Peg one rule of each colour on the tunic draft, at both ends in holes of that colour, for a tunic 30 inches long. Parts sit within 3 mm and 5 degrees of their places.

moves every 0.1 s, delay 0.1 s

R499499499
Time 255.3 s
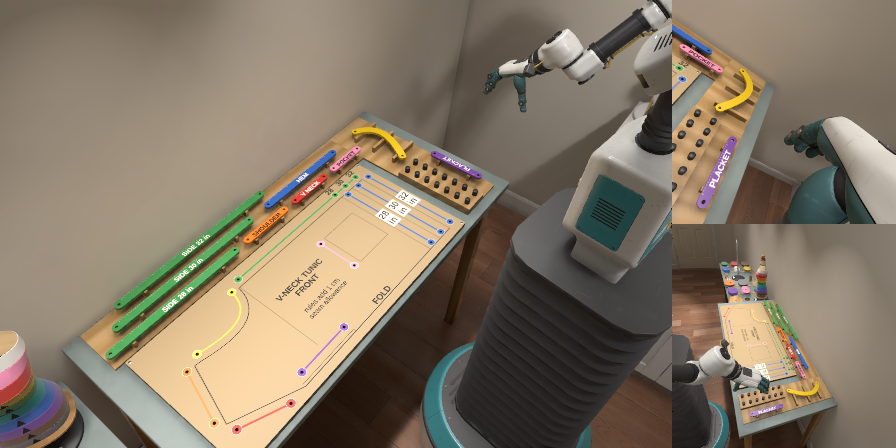C548 R614735578500600500431500573096t515488623i521606624m504606625r487607622l472604602e698641552

hold
Ri501500500r500489501l500498501
Ri502500500m501500500r500458494l502476507
Rm502500500r502436467l506446496
Rm502500500r503448447l507438468
Ri501500500r502475456l504461454
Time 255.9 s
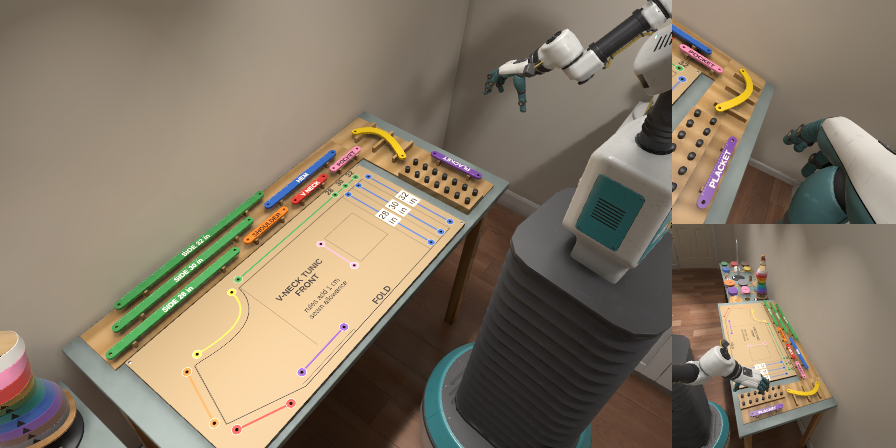C548 R614735578500600500431500573096t515488623i523605624m505606625r488564614l474578609e698641552

Rl502488462
Rl500500484
Rr500501495l501500495
R499498499r500500498
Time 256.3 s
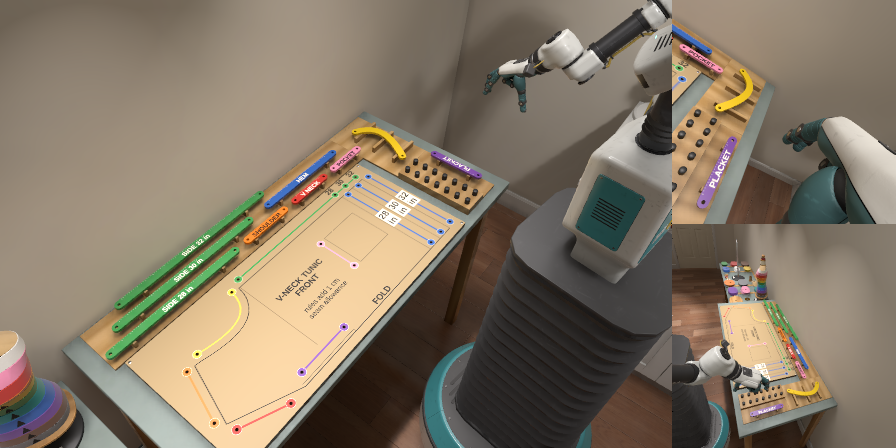C548 R614735578500600500431500573096t515488623i524605624m506606625r490539571l479539562e698641552

R500497501501500500500r500500498
R502496504502500500500r500500498l500501499
R504496507503500500500r500500498
R506495511503500499500r500501499
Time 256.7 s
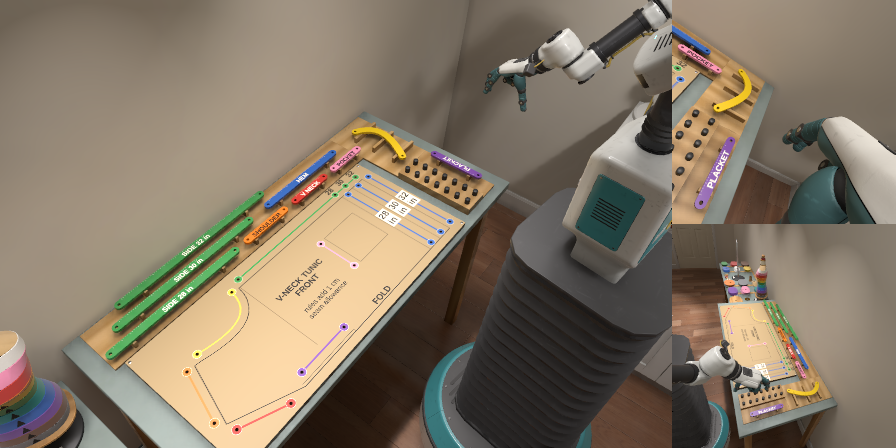C548 R614735579500600501431499573096t515488623i524605624m506606625r490539568l479539560e699642552

R507494515504500499500r500501499
R510492518505500499500
R512492520506500498500
R516493522506501497500
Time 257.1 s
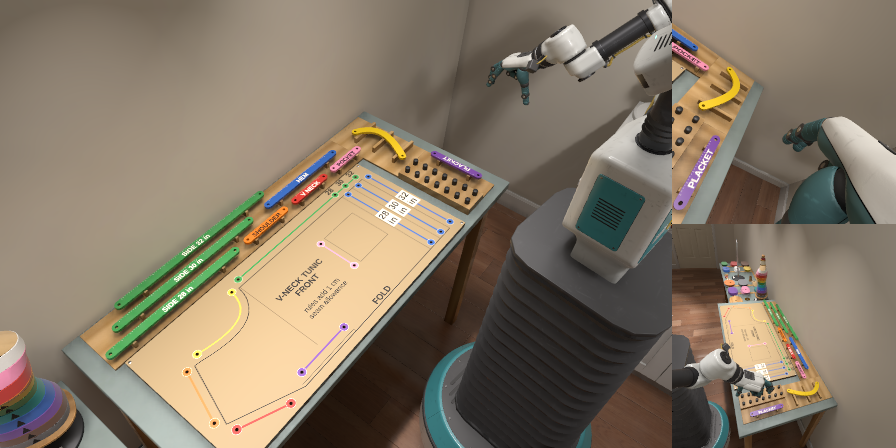C548 R617733585501600506431496573096t515488623i524605624m506606625r490540566l479539560e704646553

R518494523506501497500
R521495523506500496500
R523497523505500495500
R526500523504500494500
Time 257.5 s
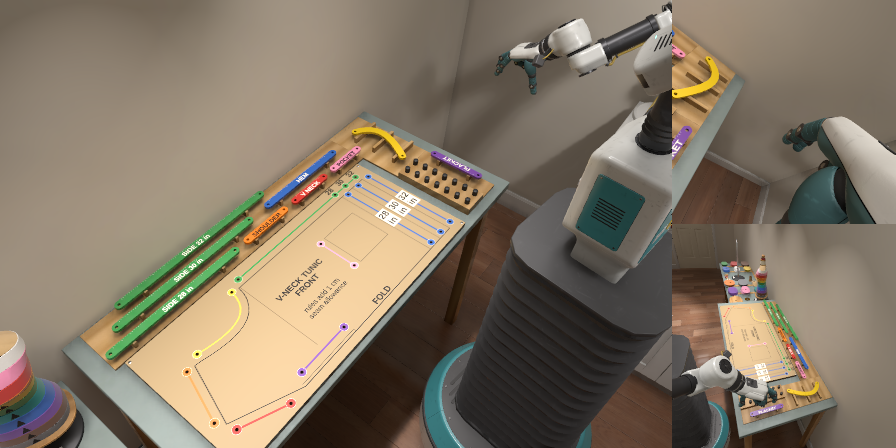C548 R625731595505599514432493573096t515488623i524605624m506606625r490540566l479539560e713655553

R527503521503500493500
R528507518501499492500
R528511515500497492500
R527515512498495492500
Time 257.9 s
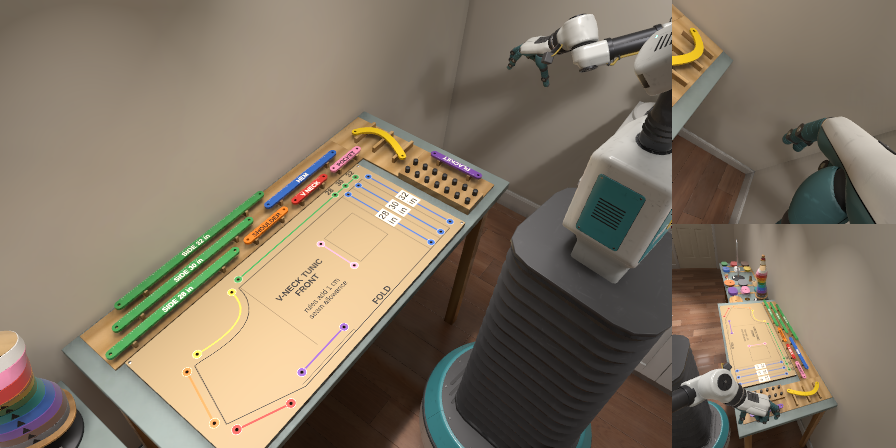C548 R636732604513598518431496572096t515488623i524605624m506606625r490540566l479539560e723669553

R525519508496494491500
R522522504494492491500
R518525500493490491500
R513528495492488493500e500558496
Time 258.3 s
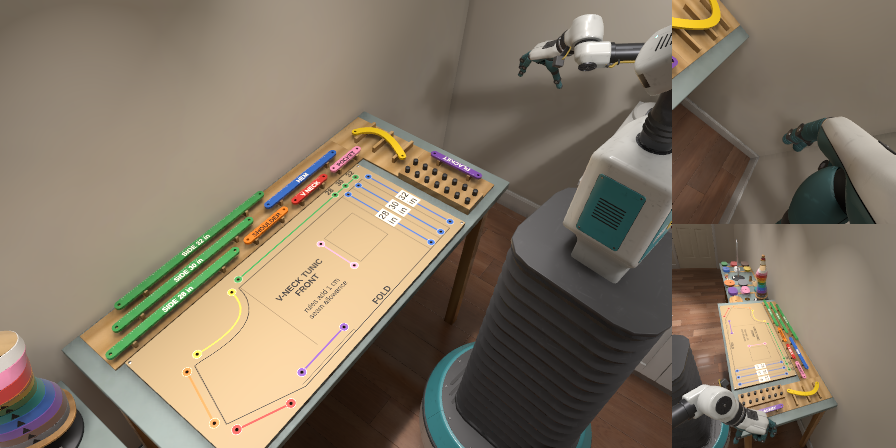C548 R647740608523596514425508566096t515488623i524605624m506606625r490540566l479539560e728689552

R508529492491485493500e495561494
R502531487490482495500e488561495
R498532485489480496500
R492528482489478498500
